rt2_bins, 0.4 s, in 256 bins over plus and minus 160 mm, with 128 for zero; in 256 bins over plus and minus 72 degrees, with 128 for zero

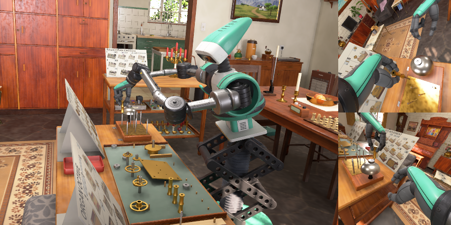R 591 -296 97, -6 52 -85, 71 62 33, 36, tips 15 21 124, 24 72 125, 7 72 126, -10 41 66, -21 40 59. L 597 -92 154, 1 2 -100, -82 57 0, 10, tips 15 -34 124, 24 -60 125, 6 -58 125, -10 -43 56, -22 -42 51. Base. Camera 594 1579 595, -14 -95 -27, -99 12 8

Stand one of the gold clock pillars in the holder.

0 128 128 128 128 128 128 160 128 128 128 128 128 128 128 128 128 128 128 128 128 128 128 127 128 105 128 128 128 255 128 128 128 128 128 128 128 128 128 128 128 128 128 128 128 128 128 128
